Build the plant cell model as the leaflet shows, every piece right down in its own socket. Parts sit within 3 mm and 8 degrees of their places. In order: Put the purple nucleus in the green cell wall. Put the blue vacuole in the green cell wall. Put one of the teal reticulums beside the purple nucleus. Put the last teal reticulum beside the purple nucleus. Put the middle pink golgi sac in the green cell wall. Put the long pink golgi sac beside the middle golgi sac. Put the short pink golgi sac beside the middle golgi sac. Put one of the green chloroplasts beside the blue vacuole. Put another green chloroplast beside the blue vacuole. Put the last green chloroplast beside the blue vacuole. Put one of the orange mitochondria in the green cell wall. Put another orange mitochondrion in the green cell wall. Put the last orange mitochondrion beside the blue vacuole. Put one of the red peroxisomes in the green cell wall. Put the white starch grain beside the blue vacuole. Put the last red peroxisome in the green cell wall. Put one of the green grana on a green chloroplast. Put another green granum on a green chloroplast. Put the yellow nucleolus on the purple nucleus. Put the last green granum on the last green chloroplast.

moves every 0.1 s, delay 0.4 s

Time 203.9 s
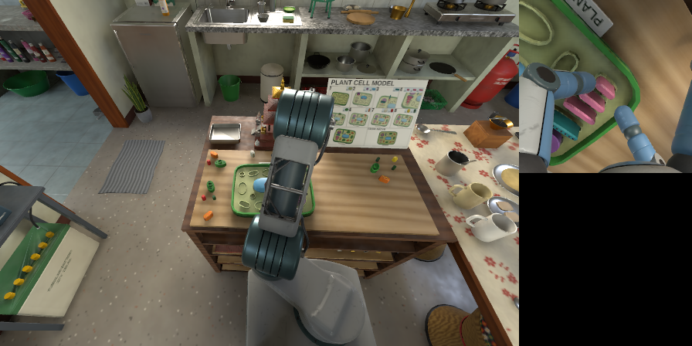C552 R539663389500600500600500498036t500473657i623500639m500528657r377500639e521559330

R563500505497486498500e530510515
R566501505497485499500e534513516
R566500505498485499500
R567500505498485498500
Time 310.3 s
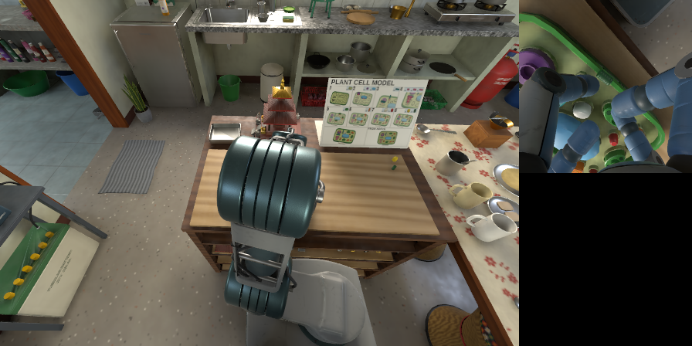C552 R518657339500600500400500503025t500478658i521500625m500522658r479500625e503545285

R499500499503515495500
R498500498506525491500
R497500498509534488500
R497500498512539488500
R496500497515540488500
R496500497518540489500
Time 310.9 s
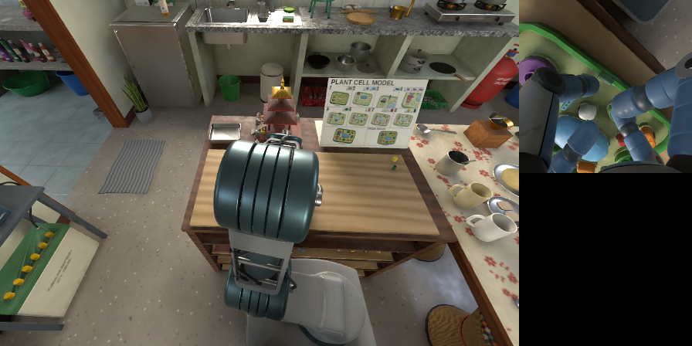C552 R518657338505600502402505518025t500478658i521500625m500522658r479500625e502545284

R496500498520540490500
R497501498522539491500
R497502498524537491500
R497506497524533493500
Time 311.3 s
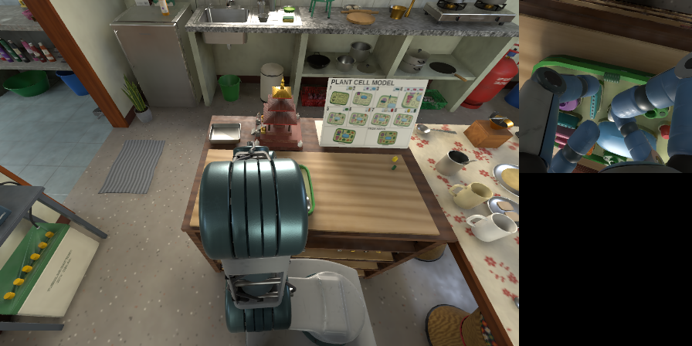C552 R517657338527596512428512569025t500478658i521500625m500522658r479500625e499545279

R497511498522527495500
R499517499514517497500
R499518499506507499500
R500512500
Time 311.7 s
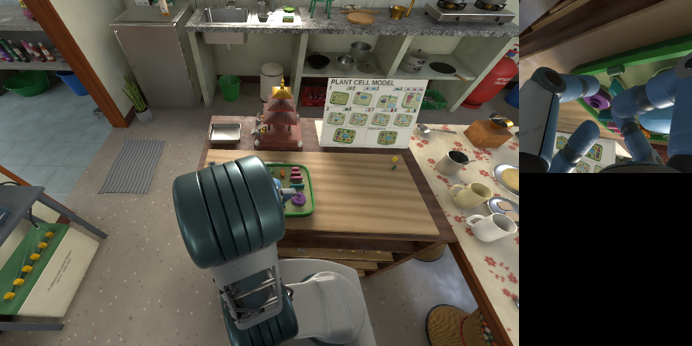C552 R517657337549585520477490597025t500478658i521500625m500522658r479500625e492547280

R500505500500500500500
hold
R500500500
hold
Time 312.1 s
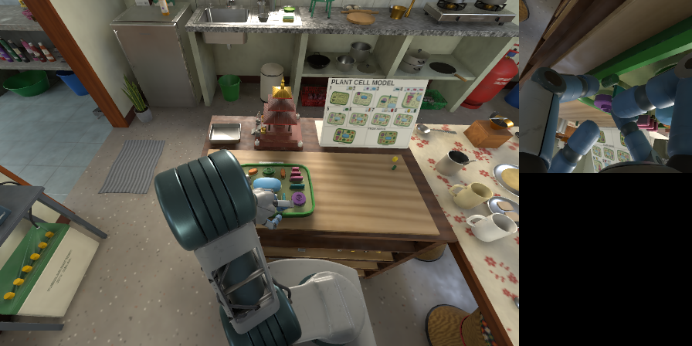C552 R517664337557579523497474597025t500478658i521500625m500522658r479500625e485553286

R500503501
R500508502
R500510503
R500509502
R500507502
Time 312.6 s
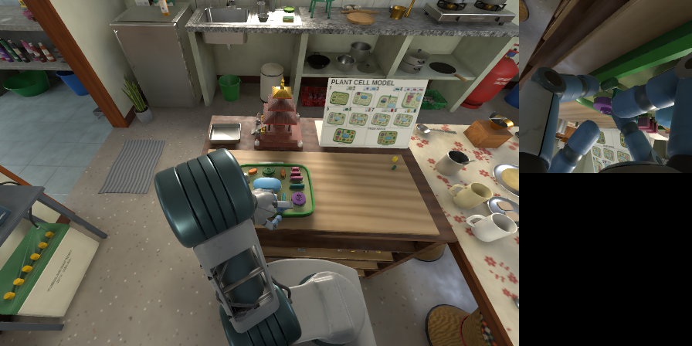C552 R517664337557579523497474597025t500478658i521500625m500522658r479500625e484553287

R500505501
hold
hold
hold
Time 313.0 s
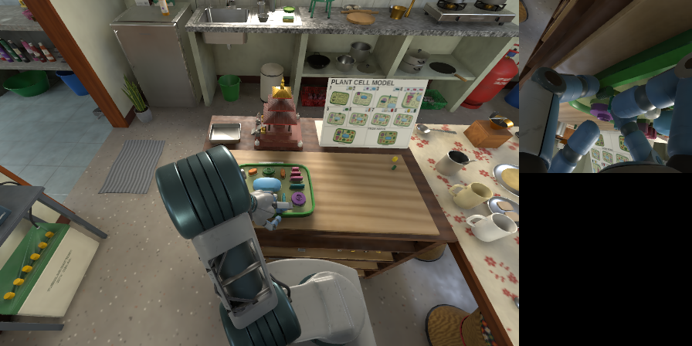C552 R516668338557579523497474597025t500478658i521500625m500522658r479500625e483555290

Rt500506500m500494500
hold
hold
hold
hold
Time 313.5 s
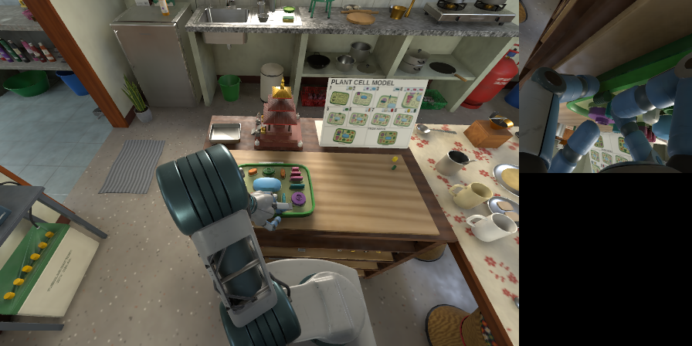C552 R516669338557579523497474597025t500478658i521500625m500522658r479500625e482556292

hold
hold
hold
hold
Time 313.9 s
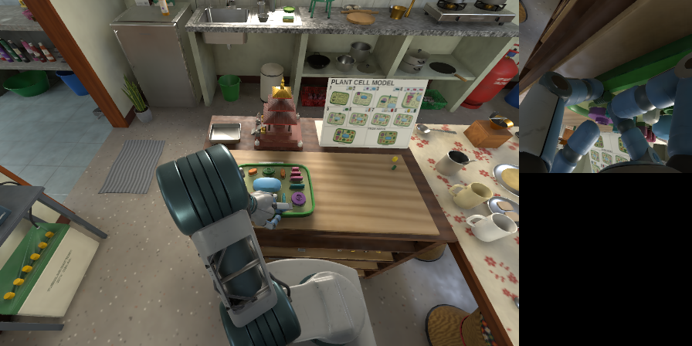C552 R516669338557579523497474597014t500484658i521500625m500516658r479500625e482556292

Rt500503500m500498500
hold
Rm500498500
Rt500501499m500498500
Rm500497499
Rt500501498m500495498
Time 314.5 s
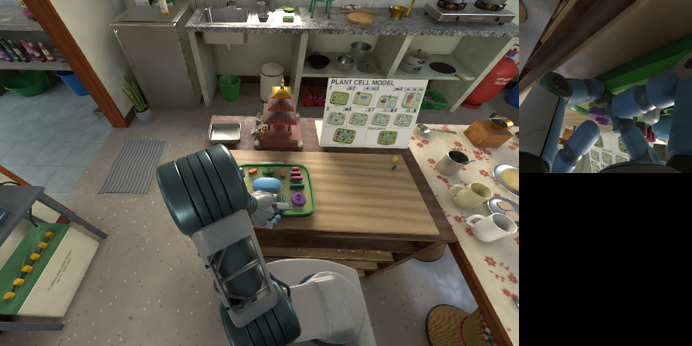C552 R516669338557579523497474597011t500485658i521500625m500516658r479500625e482556292

Rm500494497
Rt500502499
Rt500503499m500495497
Rt500504500
